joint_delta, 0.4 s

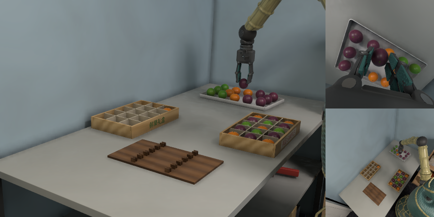R joints 152 28 -37 99 -6 -43 55, 562 -726 912, -1 -1 -100, 100 -10 -1, 42. Torso joints 543. Base. Camera 255 1309 1321, 33 -90 -28, -94 -35 3

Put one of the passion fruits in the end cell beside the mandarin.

R474473593504469500441495 B500500500
